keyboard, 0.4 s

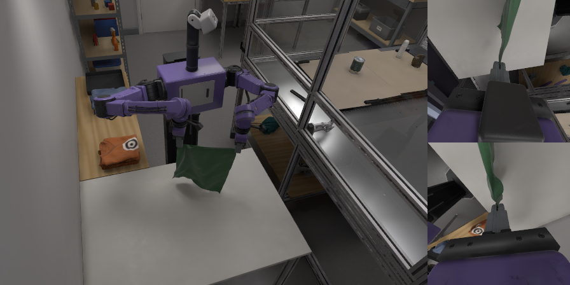R -81 993 985, 0 100 0, -7 0 -100, 2. L 184 992 966, 0 100 0, 7 0 100, 2. Base. Camera 1329, 5 70 71, 100 -7 0

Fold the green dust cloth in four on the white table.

R> d6 r10 w2 e1 x2 L> d8 r10 s5 e1 x2
